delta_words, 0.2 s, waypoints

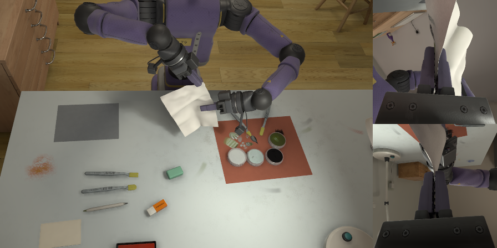R 98 710 619, 64 75 -13, 12 7 99, 1. L 134 826 612, -90 42 8, -31 -52 -79, 2. Camera 958, 8 83 55, 100 -9 0

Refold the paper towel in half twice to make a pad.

R up 1 tipaway 0 close 1 L left 1 up 2 away 1 tipaway 7 ccw 3 tipright 1 open 6
